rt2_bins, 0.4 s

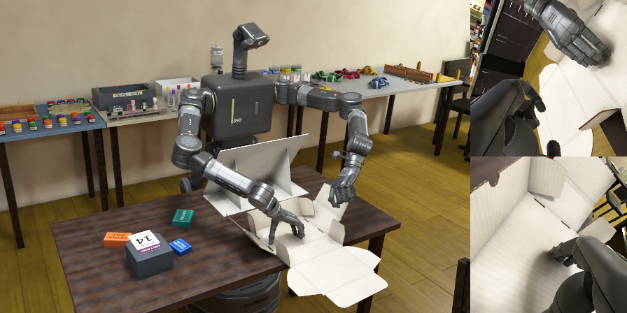R 545 -99 15, 6 1 -100, 2 100 1, 95, tips 14 -7 124, 21 102 125, 4 104 124, -12 102 122, -28 101 104. L 640 81 143, 38 4 -92, -9 100 0, 27, tips 16 -18 106, 16 -76 108, 7 -44 75, -10 -40 66, -22 -39 60. Base. Camera 1576 -886 885, -80 45 -40, 48 88 3

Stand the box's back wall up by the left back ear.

0 128 128 128 128 128 128 7 128 128 128 128 128 128 128 128 128 128 128 128 128 128 128 137 126 74 128 127 129 183 128 128 128 128 128 128 128 128 128 128 128 128 128 128 128 128 128 128
